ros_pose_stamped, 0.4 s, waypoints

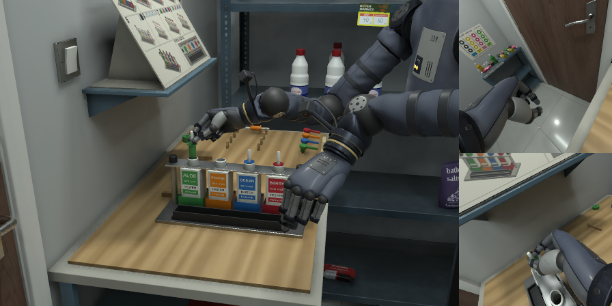R 674 -43 204, 74 42 -53, 49 -87 -1, 0, tips 16 39 124, 16 57 125, 6 45 63, -10 43 56, -22 42 51. L 500 410 203, 24 -5 -97, -69 -71 -14, 0, tips 15 -37 124, 17 -57 126, 6 -44 74, -10 -40 66, -21 -39 60. Base. Camera 628 1144 610, -3 -94 -35, -100 4 -1
right_pose: {position: {x: 0.6741, y: -0.0433, z: 0.2038}, orientation: {x: -0.846, y: -0.220, z: -0.468, w: 0.129}}
right_gripper: {position: 0.0000}
right_thumb: {thumb_x: 0.0159, thumb_y: 0.0390, thumb_z: 0.1244}
right_index: {index_x: 0.0162, index_y: 0.0567, index_z: 0.1254}
right_middle: {middle_x: 0.0065, middle_y: 0.0450, middle_z: 0.0626}
right_ring: {ring_x: -0.0101, ring_y: 0.0433, ring_z: 0.0557}
right_little: {little_x: -0.0219, little_y: 0.0417, little_z: 0.0508}
left_pose: {position: {x: 0.4995, y: 0.4100, z: 0.2029}, orientation: {x: -0.917, y: 0.378, z: -0.123, w: 0.025}}
left_gripper: {position: 0.0000}
left_thumb: {thumb_x: 0.0148, thumb_y: -0.0370, thumb_z: 0.1240}
left_index: {index_x: 0.0165, index_y: -0.0569, index_z: 0.1257}
left_middle: {middle_x: 0.0064, middle_y: -0.0435, middle_z: 0.0742}
left_ring: {ring_x: -0.0099, ring_y: -0.0399, ring_z: 0.0658}
left_little: {little_x: -0.0214, little_y: -0.0389, little_z: 0.0596}
base: {forward: 0.0000, left: 0.0000, turn_left: 0.000}

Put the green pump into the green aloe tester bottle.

right_pose: {position: {x: 0.6741, y: -0.0430, z: 0.1755}, orientation: {x: -0.846, y: -0.220, z: -0.468, w: 0.129}}
right_thumb: {thumb_x: 0.0171, thumb_y: 0.0502, thumb_z: 0.1204}
right_index: {index_x: 0.0173, index_y: 0.0467, index_z: 0.1221}
right_middle: {middle_x: 0.0064, middle_y: 0.0451, middle_z: 0.0628}
right_ring: {ring_x: -0.0102, ring_y: 0.0430, ring_z: 0.0556}
right_little: {little_x: -0.0212, little_y: 0.0410, little_z: 0.0514}
left_pose: {position: {x: 0.4996, y: 0.4100, z: 0.2026}, orientation: {x: -0.917, y: 0.378, z: -0.123, w: 0.025}}
left_gripper: {position: 0.0002}
left_thumb: {thumb_x: 0.0148, thumb_y: -0.0369, thumb_z: 0.1240}
left_index: {index_x: 0.0165, index_y: -0.0568, index_z: 0.1257}
left_middle: {middle_x: 0.0064, middle_y: -0.0435, middle_z: 0.0743}
left_little: {little_x: -0.0205, little_y: -0.0393, little_z: 0.0594}
